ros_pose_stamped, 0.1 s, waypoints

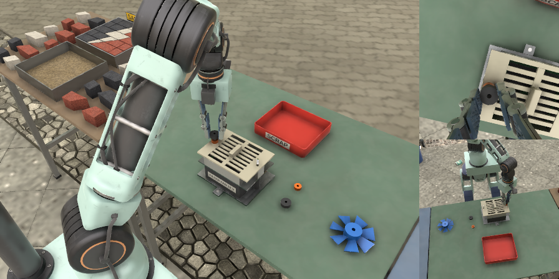R 464 125 136, 0 0 -100, 51 -86 0, 25. Base. Camera -88 -404 812, 52 52 -68, 67 -74 -6
pose: {position: {x: 0.4643, y: 0.1252, z: 0.1363}, orientation: {x: -0.965, y: -0.264, z: 0.002, w: 0.000}}
gripper: {position: 0.0249}
base: {forward: 0.0000, left: 0.0000, turn_left: 0.000}

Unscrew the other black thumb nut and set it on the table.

pose: {position: {x: 0.4647, y: 0.1323, z: 0.1713}, orientation: {x: -0.985, y: -0.173, z: 0.004, w: 0.002}}
gripper: {position: 0.0170}
base: {forward: 0.0003, left: 0.0007, turn_left: 0.000}
